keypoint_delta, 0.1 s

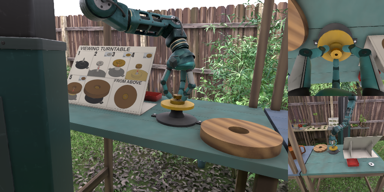R 126 144 677, -2 100 4, -56 -4 83, 43, tips 0 -30 152, 25 15 152, -26 15 152. Base. Camera 239, 1 22 98, 100 -3 0

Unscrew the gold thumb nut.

R498499500475500487533500517t500500500i500500500m500500500 B500500500
